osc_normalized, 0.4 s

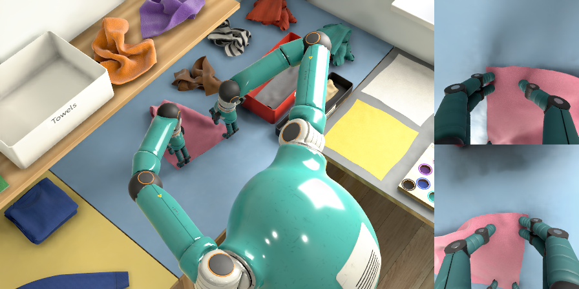R 421 -343 25, 19 -5 -98, -93 30 -20, 39, tips 0 -28 146, 12 28 147, -12 28 147. L 498 -165 17, -1 0 -100, 94 -35 -1, 40, tips 0 29 145, 12 -28 146, -12 -28 146. Base. Camera -207 657 1614, 31 -48 -82, -87 -50 -4

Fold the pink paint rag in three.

[0.028, 0.002, -0.012, 0.084, 0.249, -0.047, 0.39, 0.000, 0.000, 0.000, 0.000, -0.010, -0.005, 0.000, -0.006, 0.002, 0.000, 0.000, 0.000, 0.000, 0.000, 0.000, 0.34, 0.000, 0.000, 0.000, 0.000, 0.000, 0.000, 0.000, 0.000, 0.000, 0.000, 0.000, 0.000]
